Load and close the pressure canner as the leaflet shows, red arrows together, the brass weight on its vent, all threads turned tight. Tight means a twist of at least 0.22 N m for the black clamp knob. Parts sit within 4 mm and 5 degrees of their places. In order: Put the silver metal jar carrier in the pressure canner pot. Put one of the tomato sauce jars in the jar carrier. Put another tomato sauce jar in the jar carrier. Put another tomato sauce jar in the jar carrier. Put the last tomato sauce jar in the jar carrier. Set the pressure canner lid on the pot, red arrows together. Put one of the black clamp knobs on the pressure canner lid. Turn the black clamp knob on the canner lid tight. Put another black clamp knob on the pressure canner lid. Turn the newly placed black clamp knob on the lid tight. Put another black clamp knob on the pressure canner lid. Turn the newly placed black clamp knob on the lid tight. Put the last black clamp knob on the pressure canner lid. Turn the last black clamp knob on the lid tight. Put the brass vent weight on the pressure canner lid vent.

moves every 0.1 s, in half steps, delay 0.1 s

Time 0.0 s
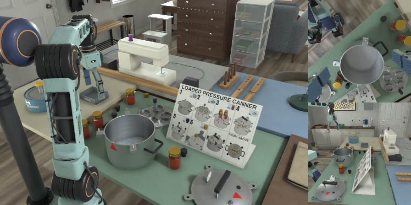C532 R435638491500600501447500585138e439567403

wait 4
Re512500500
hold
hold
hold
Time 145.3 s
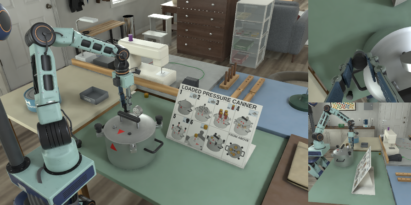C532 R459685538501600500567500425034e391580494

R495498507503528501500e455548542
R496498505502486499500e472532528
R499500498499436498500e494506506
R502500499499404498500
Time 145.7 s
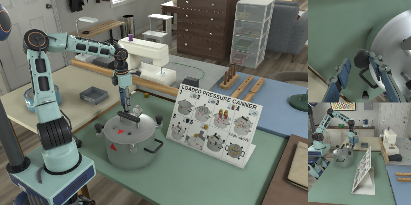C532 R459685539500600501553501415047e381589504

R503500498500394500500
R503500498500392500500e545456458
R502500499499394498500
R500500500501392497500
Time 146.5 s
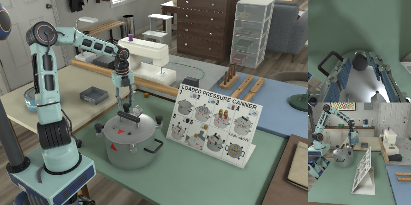C532 R459685539500600500585499553047e396577490

R500500500500394500500e523488480
R500500500502392499500
R498500501502392499500
R500500500500392500500
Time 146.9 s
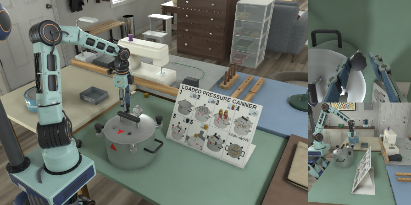C532 R459685539500600501520499598047e402574485

R500500500499394498500
R500500500499392498500
R499500498500392500500
R500500500500392500500e511496491
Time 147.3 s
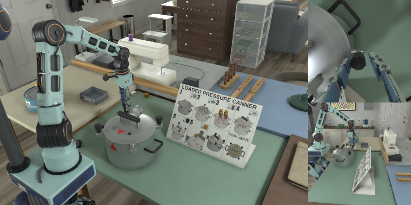C532 R459685539501600501443500582047e407572482

R500500500500394500500
R497500499500392500500
R500500500500392500500
R500500500500392500500
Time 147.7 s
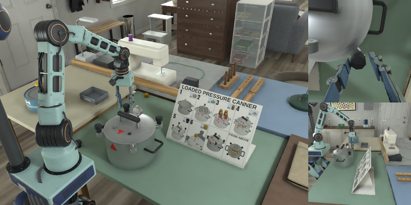C532 R459685539500600501401500515047e410571480

R500500500500394500500
R501500497500392500500
R499500498500392500500
R500500500502390499500
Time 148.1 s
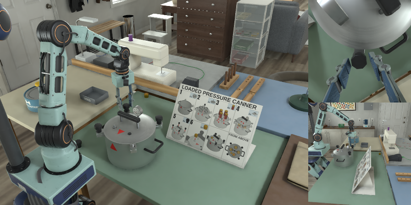C532 R459685539500600501421500439047e413571478

R500500500502392499500
R502500499499392498500e504500495
R502500499499392498500
R500500500500414500477
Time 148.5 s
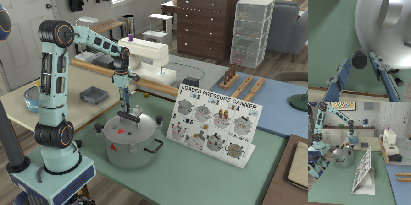C532 R459685539501600501490501401047e415571476

R500500500500456500500
R500500500500484500500
hold
hold
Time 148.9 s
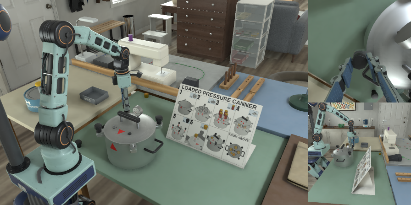C532 R459685538501600500531500405034e416571475

hold
hold
R499500503500544500500
R499500503501590502500
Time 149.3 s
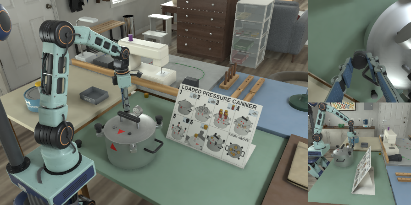C532 R459685538501600500527500404034e416571475

R498500504501606502500
R498500504500606500500
R498500504502608499500e483500510
R498500504502606499500
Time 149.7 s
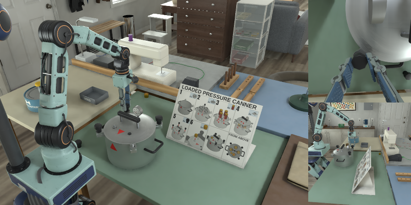C532 R459685539500600500452500412034e415571476

R498500504500608500500
R498500504501606502500
R498500504503606501500
R497500502502606499500
